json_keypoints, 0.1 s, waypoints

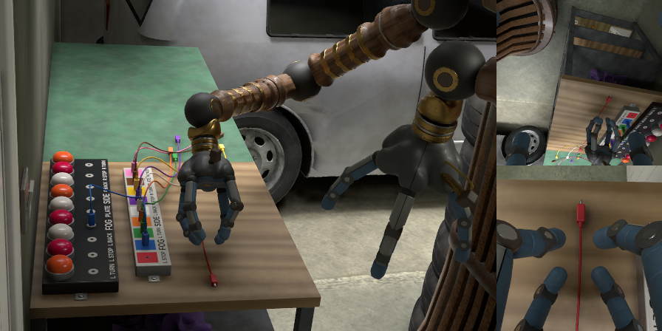R 602 -48 69, -1 67 -74, 72 -51 -47, 48, tips 0 -33 179, 34 0 179, 0 34 179, -34 0 179. L 395 368 322, 5 -20 -98, 53 83 -15, 195, tips 0 110 179, 110 0 179, 0 -110 179, -110 0 179. Base. Camera 892 1336 885, -23 -88 -42, -97 21 10
{"right": {"points": [603.3, -128.7, 158.0, 578.2, -30.9, 84.9, 626.7, -65.6, 53.0], "thumb": [0.0, -33.5, 179.2], "index": [33.5, 0.1, 178.7], "middle": [0.0, 33.8, 179.1], "ring": [-33.9, 0.2, 178.6]}, "left": {"points": [389.0, 392.1, 439.4, 451.8, 457.6, 306.1, 337.5, 277.9, 337.9], "thumb": [0.0, 109.8, 178.8], "index": [109.8, 0.0, 178.8], "middle": [0.0, -109.8, 178.8], "ring": [-109.8, 0.0, 178.8]}, "base": [0.0, 0.0, 0.000]}

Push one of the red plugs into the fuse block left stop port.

{"right": {"points": [603.1, -78.3, 140.1, 582.7, 15.8, 63.4, 622.1, -12.9, 37.5], "thumb": [0.0, -26.6, 179.2], "index": [28.6, 0.1, 178.7], "middle": [0.0, 27.8, 179.1], "ring": [-29.9, 0.2, 178.6]}, "left": {"points": [388.0, 391.5, 439.7, 451.4, 457.6, 307.0, 336.9, 277.7, 337.5]}, "base": [0.2, -0.2, 0.000]}
